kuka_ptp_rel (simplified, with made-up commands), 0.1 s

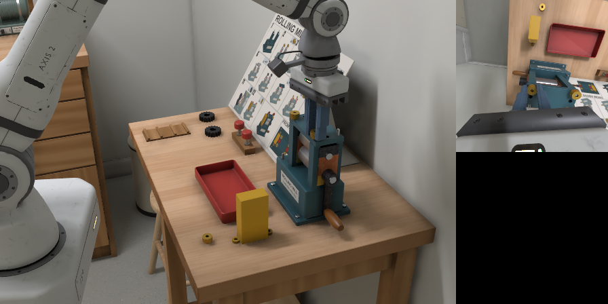R joints -15 28 92 0 60 166, 604 141 1057, 0 0 -100, -47 88 0, 18. Torso joints 528. Base. Camera 396 -794 1551, 4 87 -49, 100 -6 -3

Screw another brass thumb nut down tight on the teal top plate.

PTP_REL {A1 0.01, A2 -0.01, A3 0.02, A4 0.01, A5 -0.04, A6 -12.39}
GRIP(33.3)
